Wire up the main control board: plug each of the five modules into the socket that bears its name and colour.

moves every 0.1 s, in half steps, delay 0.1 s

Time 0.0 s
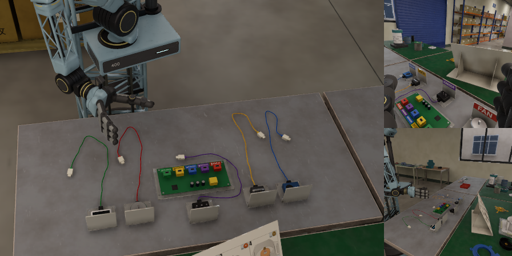C548 R466822544581507441441500419152t500408676i530590678m500590678r470590678e399704610

hold
Ri500503499r500503499
Ri500513494r500513494
Ri500521490r500521490
Ri500528482r500528482
Ri500521485r500521485
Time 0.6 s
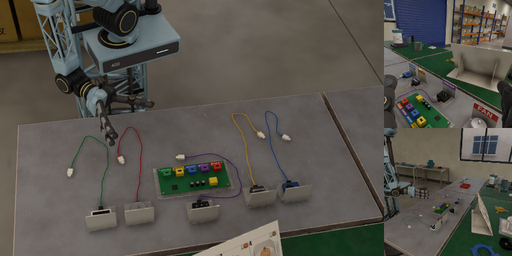C548 R466822544581507441441500419152t500408676i530601674m500590678r470601674e399704610

Ri500512490r500512490
hold
Ri500508494r500508494
Ri500507494r500507494
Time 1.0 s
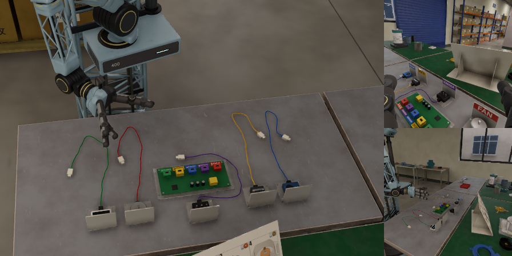C548 R466822544581507441441500419152t500407676i530618663m500590678r470618663e399704610

R500498500i500505496r500505496
R500492500i500503497r500503497e500492500
R500482500e500482500
R500472500i500502498r500502498e499472497
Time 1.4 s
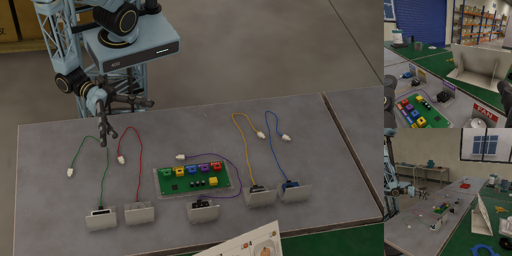C548 R466821544581507441441500419152t500407676i530623659m500590678r470623659e399703610

R500464500e499464497
R500456500i500504496r500504496e500456500
R500448500e504450506
R500444500e507446511
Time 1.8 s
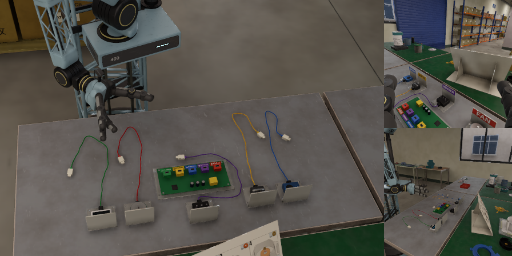C548 R466812544581507441441500419152t500407676i530622659m500590678r470622659e399696610

R502448501e506450508
R500454500i500503497r500503497e501456503
R500458500e500458500
R500460500i500503497r500503497e499460497
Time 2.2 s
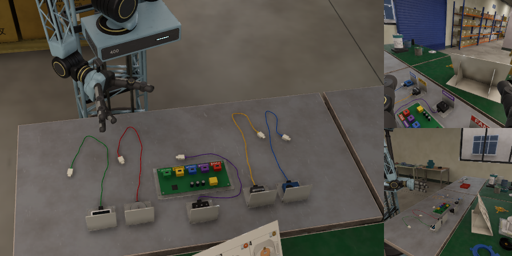C548 R466802544581507441441500419152t500407676i530622660m500590678r470622660e400686612

R501460503e497460497
R500458500e499458497
R500458500i500503497r500503497e499458497
R500456500e500456500
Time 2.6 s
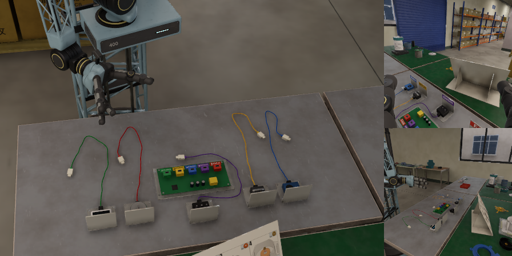C548 R466793544581507441441500419152t500407676i530621660m500590678r470621660e400677611

R500456500e498458499
R500454500i500503497r500503497e500456500
R500458500e499458497
R500456500i500503497r500503497e500456500
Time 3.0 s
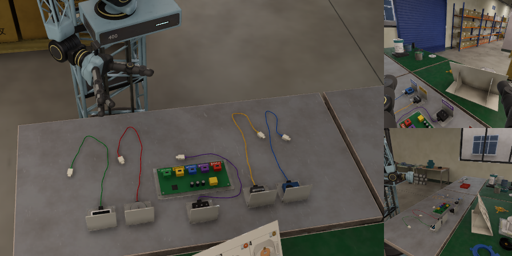C548 R466784544581507441441500419152t500407676i530619662m500590678r470619662e400668611

R500458500i500503497r500503497e498458499
R500456500i500503497r500503497e502456501
R500458500i500503497r500503497e501458498
R500456500i500503497r500503497e498458499
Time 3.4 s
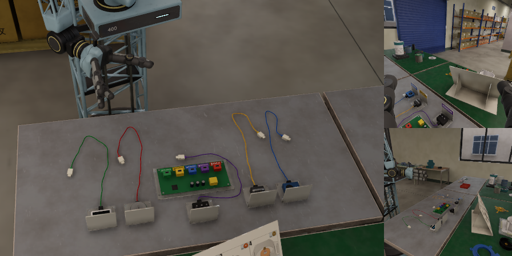C548 R466775544581507441441500419152t500407676i530617664m500590678r470617664e400659611

R500458500i500504496r500504496e496458499
R500458500e499458497
R500458500i500506495r500506495e501458498
R500456500e500456500
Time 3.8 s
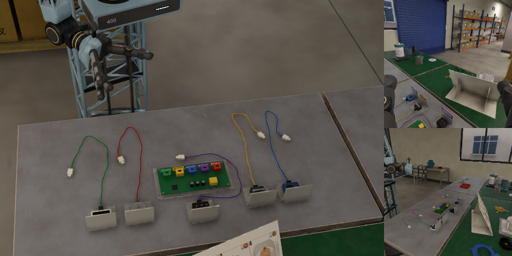C548 R466767544581507441441500419152t500407676i530615665m500590678r470615665e400650611

R500456500e500456500
R500456500i500505496r500505496e500456500
R500458500i500505496r500505496e498458499
R500462500i500505496r500505496e496462494
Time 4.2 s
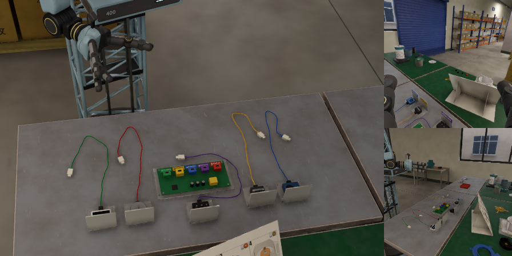C548 R466758544581507441441500419152t500407676i530619662m500590678r470619662e400641611

R499468502i500505496r500505496e490468486
R500478500e493478489
R500488500e497488497
hold
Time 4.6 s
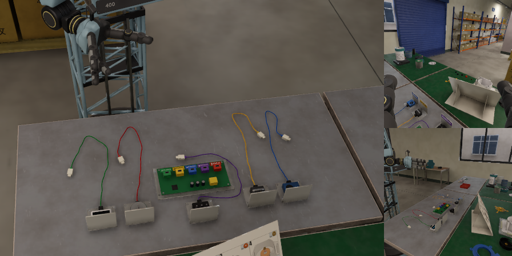C548 R466752544581507441441500419152t500407676i530623658m500590678r470623658e399634609

Ri500502498r500502498
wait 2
Ri500503497r500503497
R502500501
R504504499502498501500
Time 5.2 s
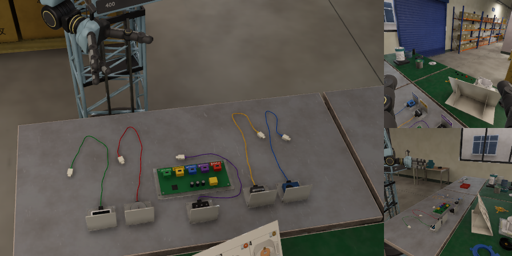C548 R466752544581507441441500419152t500407676i530623659m500590678r470623659e399634610

R508508501
R510510501504496501500
R513512504506496502500
R516516503506494502500
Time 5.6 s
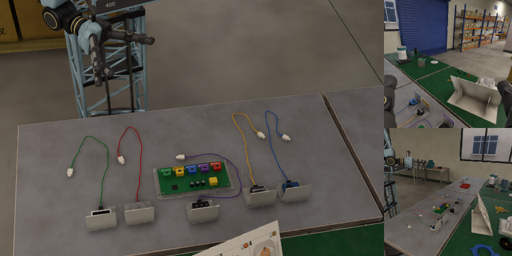C548 R468753545582508443443501418152t500407676i530623659m500590678r470623659e399635608

R518520504506494502500
R520524502508492503500
R523526506509492505500e518504483
R527528509511492506500e521504480
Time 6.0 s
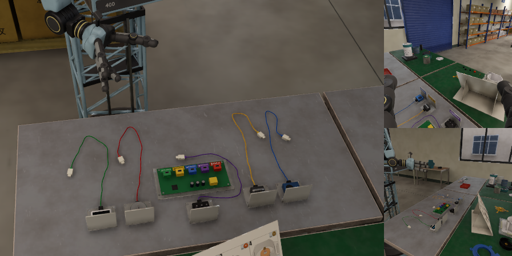C548 R472758545584513448447505415152t500407676i530623659m500590678r470623659e399636605

R529530508511490506500e518506478
R529534507511490506500e514510475
R530538510513488506500e519512475
R534540513514488509500e520512477
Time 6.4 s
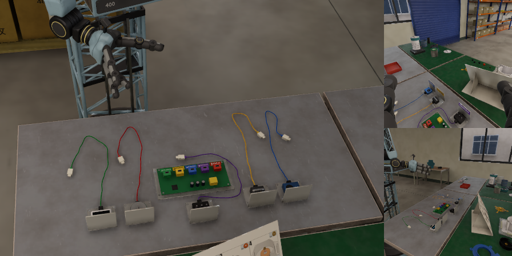C548 R478765547587519455452509413152t500407676i530623659m500590678r470623659e402638600

R535544514514488509500e521512473
R535546516514486509500e525514470
R534550518514486509500e528514467
R536550518515486511500
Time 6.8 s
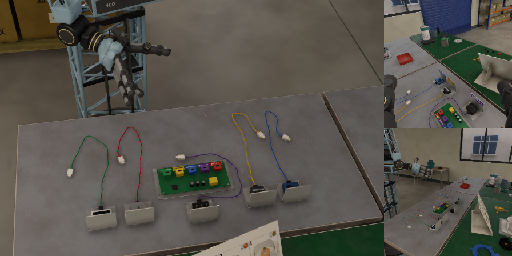C548 R485774551590528466460516410152t500407676i530623659m500590678r470623659e406641594

R537554523515486513500
R536554525514484515500
R534556524516484516500e540516467
R535558526516484516500e547516465
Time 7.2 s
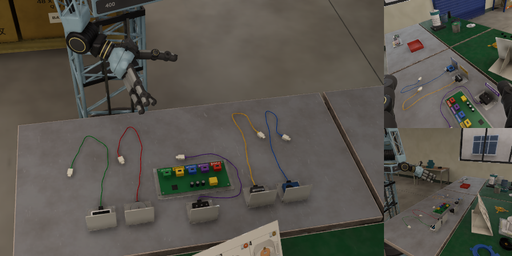C548 R492786556590539478468522408152t500407676i530623659m500590678r470623659e412645587

R535562528515484518500e547520465
R532562530513484517500e549520468
R528562530513484519500
R527564532512484521500
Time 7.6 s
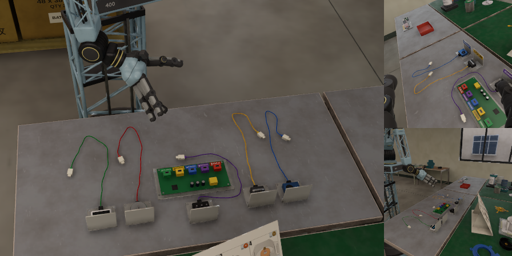C548 R499799562586550493476529407152t500407676i530623659m500590678r470623659e421650580

R525566533512484521500
R523566533511484523500e562522472
R521566532511486523500e568522474
R521564532509484524500e568522478
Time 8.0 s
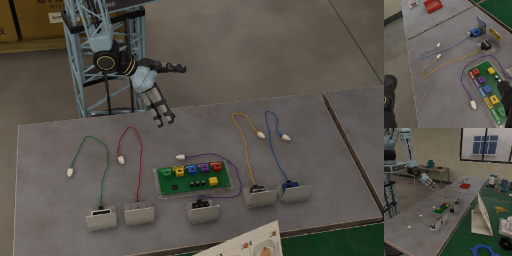C548 R503813569578562507482533407152t500407676i530623659m500590678r470623659e431655573

R515564532509484524500e566524480
R511564531506484525500e567524482
R511564529504486525500e569524483
R510562528504486525500
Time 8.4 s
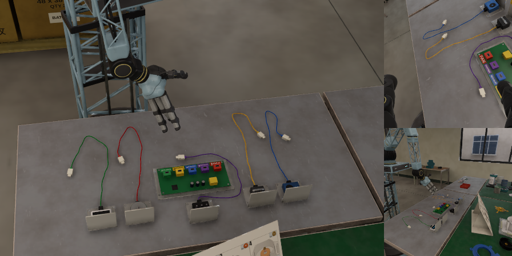C548 R506827576566573519487536408152t500407676i530622659m500590678r470623659e444661568

R506560527502484526500
R504560525500484525500
R506558521500486525500
R502556520498486525500
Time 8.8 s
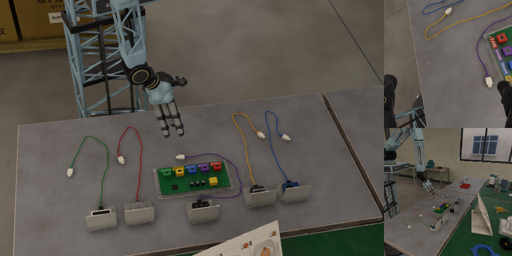C548 R507840581550582526490536407152t500407676i530622659m500590678r470623659e458666565

R501554515496486524500
R499552515496486524500
R500550513494486523500
R501548509493486521500
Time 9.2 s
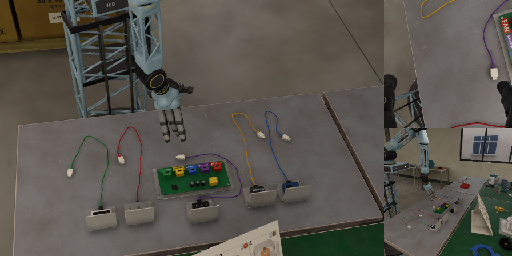C548 R507851584533590529494533406152t500407676i530622659m500590678r470623659e473673565

R499544508491488520500
R498542506491488520500e563526512
R501540504489488520500e563526514
R502538501490488518500e562526516
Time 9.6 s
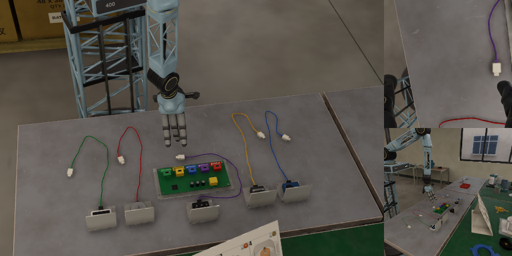C548 R506859586520594527498528404152t500407676i530622659m500590678r470622659e487678566

R503536499491488516500e560524516
R503534497489488515500e561524520
R504530495489488515500e556522521
R503528497489490513500e552522521
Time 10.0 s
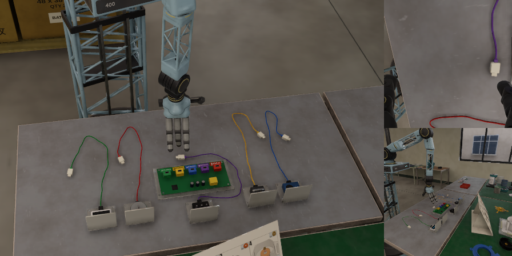C548 R507867585507597521503521402152t500407676i530622659m500590678r470622659e499684570

R506526496488490511500
R506524494488490511500
R506522494488490511500
R506520494489492509500
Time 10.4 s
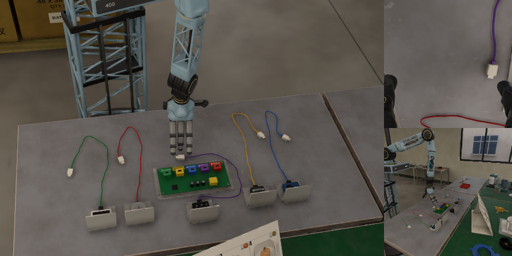C548 R507873584496599513510513401152t500407676i530622659m500590678r470622659e509688574

R506518494489492507500
R506516494491492508500
R508514494492494506500
R512512496492494506500
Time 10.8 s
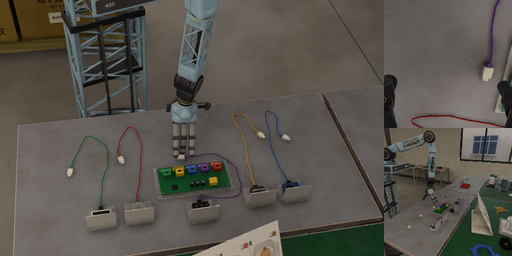C548 R508877582490599506515507401152t500407676i530622659m500590678r470622659e517692578

R504510493492494504500
R506510496492494504500e520510511
R505508497495496503500e516510509
R505506497495496503500e517508512
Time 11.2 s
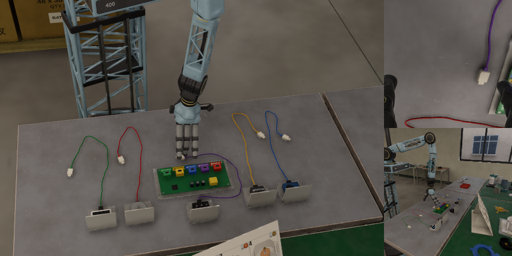C548 R510879581487599500518502402152t500407676i530622659m500590678r470622659e522695581

R503504497
R503504497497498501500
hold
hold
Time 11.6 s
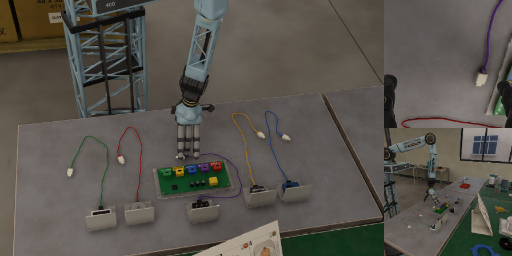C548 R510880581486599498520501402152t500407676i530622659m500590678r470622659e525696583

R500500500498500499500
R500500500
hold
hold
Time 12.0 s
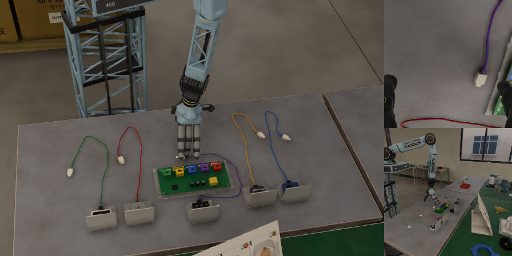C548 R511881581486599497520500402152t500407676i530622659m500590678r470622659e524696582

R494506498503500499500
R487514494504500495500
R484528491506500489500e417526420
R484536491506500487500e404536414
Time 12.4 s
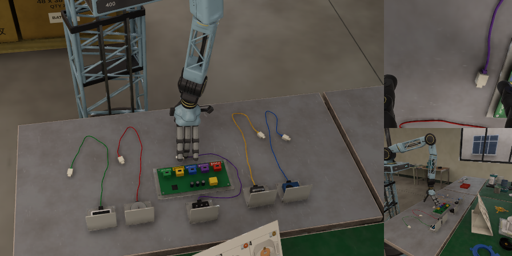C548 R510883580489599499520501402152t500407676i530622659m500590678r470622659e521697578

R491538495506500489500e418542429
R496534499503500491500e444538452
R499526502502500494500e468528470
R501518498r500502498e482520484
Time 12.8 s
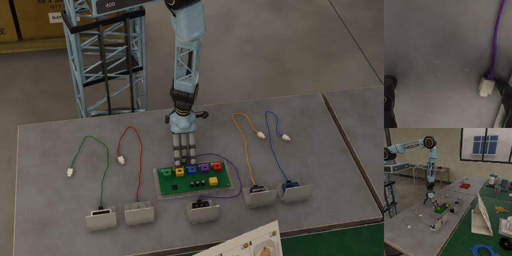C548 R508889579495600502520503402152t500407676i530622659m500590678r470623658e506705565

Rr500502498
R499510496r500503497
Rr500502498
Rr500501499
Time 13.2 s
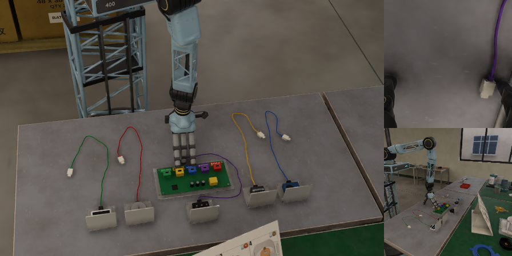C548 R508891579496600498520499402152t500407676i530622659m500590678r470625657e502707562

R499506497t500502500i500502498m500499500
R500500500t500503501m500496501r500499500
R503492505t500510504i500499501m500485505r500497503
R501492511t500518506i500496503m500472507r500494505
R497494516t500521506i500493506m500467506r500492506
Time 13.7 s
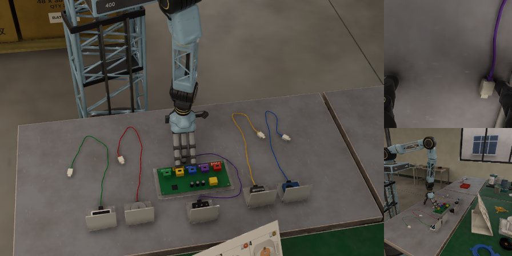C548 R509890580496600500520501402148t500412677i530621660m500583681r470621661e503706562

R494498523t500520505i500491507m500469504r500491507
R494502532t500514502i500492506m500473502r500492506
R496506537t500510500i500492506m500478500r500492505
R497506541t500508499i500492505m500480499r500492505
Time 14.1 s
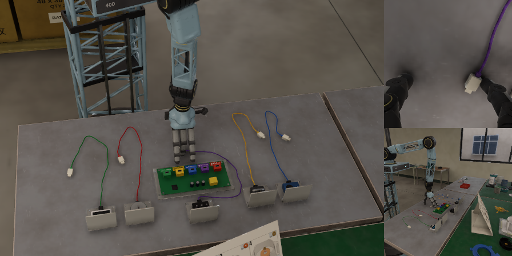C548 R508889584496600500520501402106t500432683i530612667m500562684r470612667e502706562

R501506542t500508498m500480498r500492505
R504506539t500510497m500480497r500492505
R507506536t500506496i500495502m500488496r500492504
R506506532t500486494i500518486m500524494r500520486
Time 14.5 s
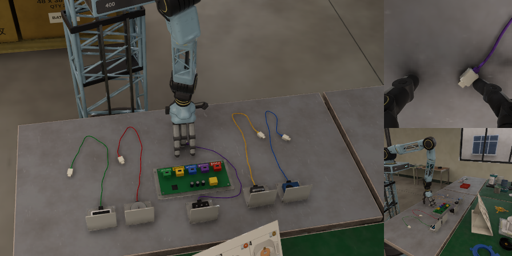C548 R509889591497600500520501402082t500442681i530605672m500548682r470602673e501708561

R507504523t500483496m500533494
R508502515t500494497i500520486m500501498r500522484
R506496508t500507499m500492499
R501488503t500514499m500487500
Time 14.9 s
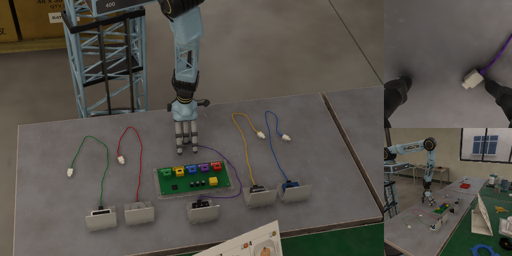C548 R510889595496600502520502402108t500432677i530623658m500564678r470622659e503709562

R496474499t500514499m500494500
R491464495t500508500m500493500
R485456489499498502500t500503500m500490500
R478454484500494506500t500504500m500489500
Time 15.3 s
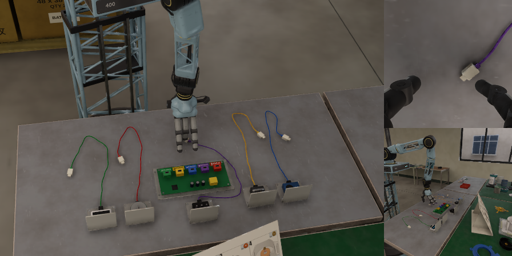C548 R509884595496600502520503402083t500446676i530625657m500552678r470624657e503704564

R471458480498484512500t500506500m500488500e551444555
R467464479494476517500t500509500m500488500
R465470474492468518500t500511500m500488500
R463472473491462520500t500512500m500488500
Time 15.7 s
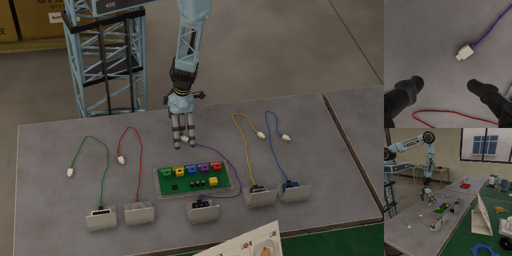C548 R504876591489599499530503405067t500450676i530625657m500541678r470624657e511693573

R459478472491458522500t500512500m500488500
R456482473489458520500t500512500m500495500
R454486472487456515500t500512500m500495500
R451490471487456513500t500505499i500499501m500492498r500499501
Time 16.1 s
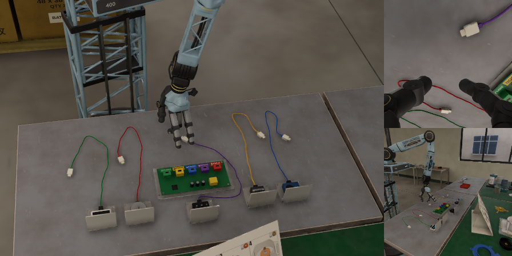C548 R494871584478597487558502418040t500464676i530625657m500528678r470624657e526690587

R448492472488454511500t500501500i500499500m500499500r500501500
R452494472489454509500t500502500i500500499m500500501
R449496470492454506500t500503499i500500499m500497499r500499500
R447498470495454503500t500511497i500497503m500485495r500496503
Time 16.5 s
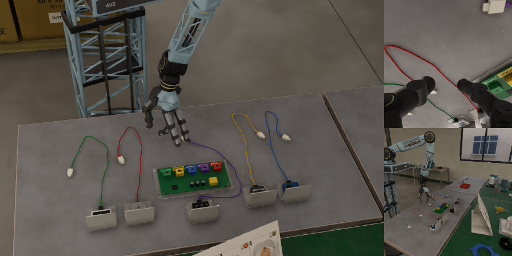C548 R484869578479594472581501442033t500469676i530623657m500525678r470625657e526692586

R449498470496454501500t500502500i500501500m500501500r500501499
R449500470498454499500t500501501r500505496
R449502469498454499500r500508493e441520443
R447504468500454500500r500504496
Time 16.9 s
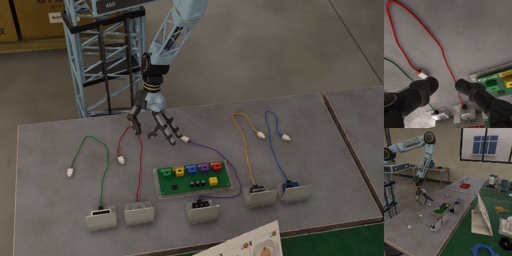C548 R476869572487593465595500467025t500473675i530624657m500521677r470621660e517696576

R447504468500454500500r500501499
R447506470502454501500
R447508468503454499500
R448508466504454499500
